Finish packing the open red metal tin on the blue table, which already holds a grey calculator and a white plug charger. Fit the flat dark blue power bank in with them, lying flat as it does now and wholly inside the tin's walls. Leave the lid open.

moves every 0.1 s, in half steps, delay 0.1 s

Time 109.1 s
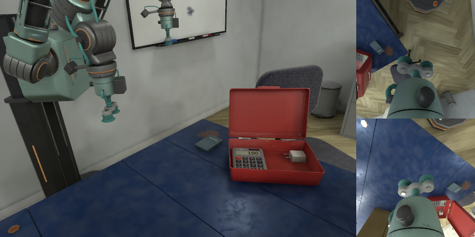C525 R455558388500600500502500600040e418458440 L489533510500600500502500600040e425463555

hold
R511504503 L500500500
R527510504500500497500
R552522506500502494500
R578532511500504494500
R595540513500504492500
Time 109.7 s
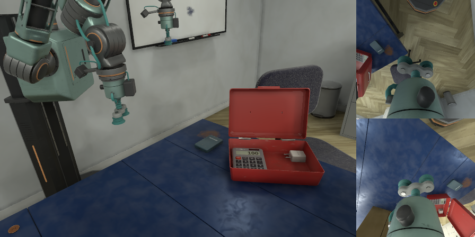C525 R463561390503600500503500600040e421460439 L489533510500600500502500600040e425463555

R599542515500504489500
R599540515500504486500
R599538515498506484500
R599540515498506484500
R599542515498506484500
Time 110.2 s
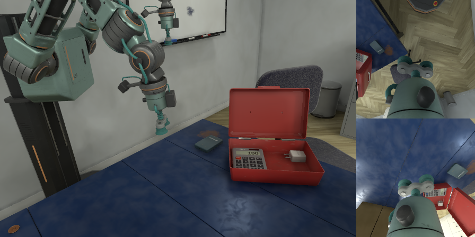C525 R489572394513599499507500600040e433471433 L489533509500600500502500600040e425463555

R601542513498504484500
R599542512498504484500
R598542513498506484500
R597544515497506486500
R597546515497504486500
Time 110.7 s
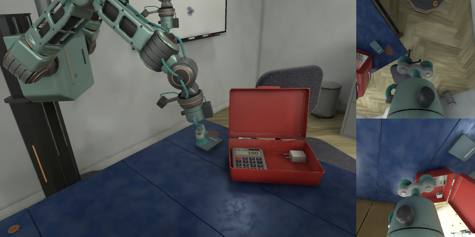C525 R515583397524597497512500599040e444486430 L489533509500600500502500600040e425463555

R598548513498504487500
R592548513498504487500
R582548512498504490500
R562540510498502493500
R540530505
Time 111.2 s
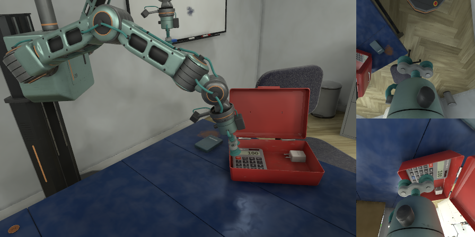C525 R539596401532595495515500599040e455508428 L489533509500600500502500600040e425463555

R518518501
hold
hold
hold
hold
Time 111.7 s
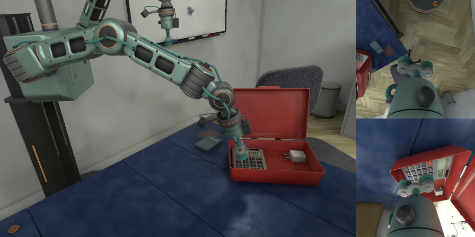C525 R542599401534594495515500599040e457516427 L489533510500600500502500600040e425463555

R499510501
R496520504
R494532503
R493538502
R489532495
R483518489
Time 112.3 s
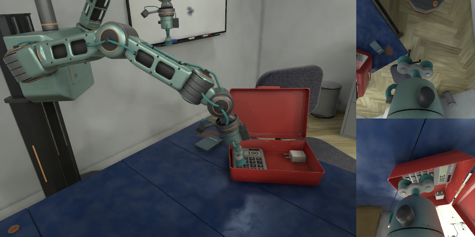C525 R541605402534594495515500599040e457519427 L489533510500600500502500600040e425463555

R478506488
R474500489
R464498482
R451502476500502500500
R444502472 L499498499
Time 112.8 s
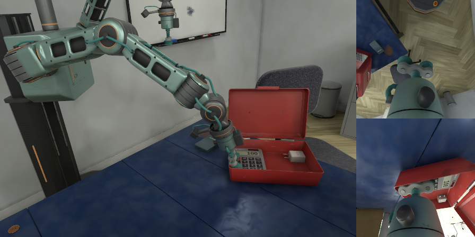C525 R536607399534594495515500599040e456515427 L489533510500600500501500600040e425463555

R443500473
R444500474
R443502476
R443502473
R443502473e490478493 L499500499
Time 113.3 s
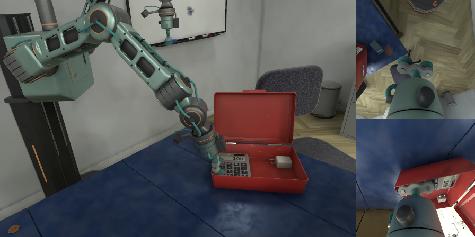C525 R523607393535594494516500599040e453506425 L489533510500600500502500600040e425463555

R444500474
R444502474
R443502473
R441502475
R443500473
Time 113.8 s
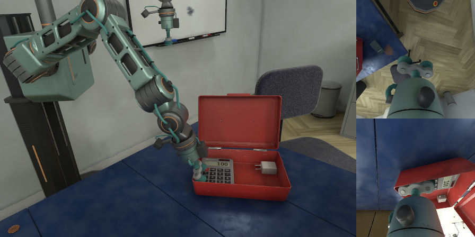C525 R509608387535594494516500599040e450500422 L489533510500600500502500600040e425463555

R443500473
R443500473
R444502474
R444502474
R444500474
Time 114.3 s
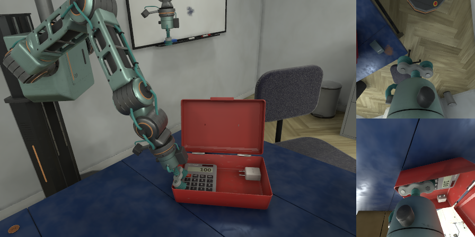C525 R495607380534594494515500599040e446496418 L489533510500600500502500600040e425463555

R441502475
R441502475
R444502474
R450500477
R463500481
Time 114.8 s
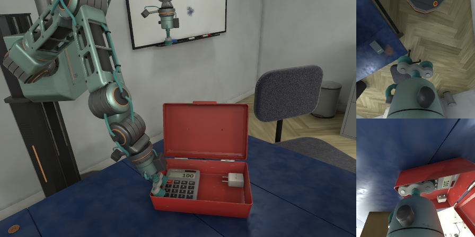C525 R482607374534594494515500599040e442493413 L489533510500600500502500600040e426463555

R476500488
R493498499
R504492507
R509470508
R506450506
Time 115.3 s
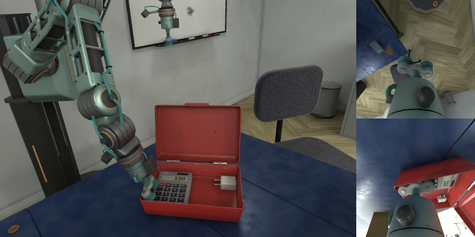C525 R478607372534594494516500599040e440491411 L489533509500600500502500600040e426463555

R503448503
R501460501
R503478500
hold
hold
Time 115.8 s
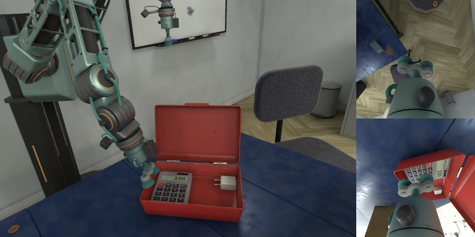C525 R478596373534594494516500599040e437484415 L489533510500600500502500600040e426463555

hold
R489492514500502500500
R478484532501504501500
R467472555502506504500
R458464573502510507500
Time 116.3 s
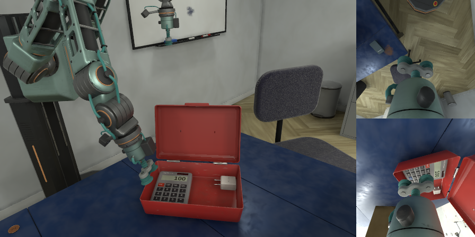C525 R477595376534594494517500599040e436481417 L489533509500600500502500600040e425463555

R455460585500514508500
R458460590502514507500
R465460591503514508500e478456592
R471462594504516510500e477462597
R483466597503518511500e473468598
